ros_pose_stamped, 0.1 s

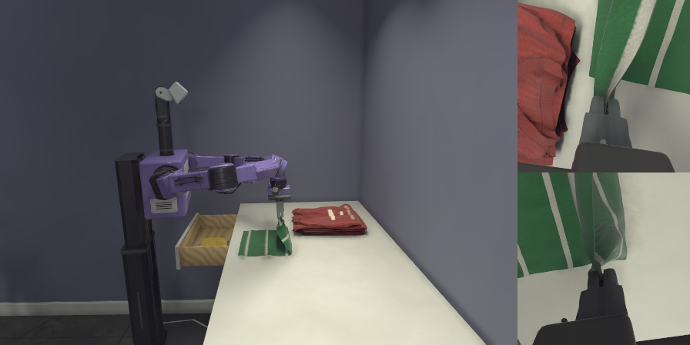R 530 -175 973, 5 3 -100, 99 -14 5, 2. L 570 57 942, 10 -5 -99, -98 14 -11, 2. Base. Camera 283 -1547 1456, 11 97 -21, 99 -12 -3
right_pose: {position: {x: 0.5297, y: -0.1751, z: 0.9726}, orientation: {x: 0.755, y: 0.655, z: 0.028, w: 0.006}}
right_gripper: {position: 0.0021}
left_pose: {position: {x: 0.5702, y: 0.0566, z: 0.9417}, orientation: {x: -0.652, y: 0.756, z: -0.051, w: 0.023}}
left_gripper: {position: 0.0024}
base: {forward: 0.0000, left: 0.0000, turn_left: 0.000}

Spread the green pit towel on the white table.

right_pose: {position: {x: 0.4919, y: -0.1710, z: 0.9608}, orientation: {x: 0.756, y: 0.653, z: 0.035, w: 0.014}}
right_gripper: {position: 0.0054}
left_pose: {position: {x: 0.5382, y: 0.0597, z: 0.9310}, orientation: {x: -0.653, y: 0.755, z: -0.056, w: 0.026}}
left_gripper: {position: 0.0010}
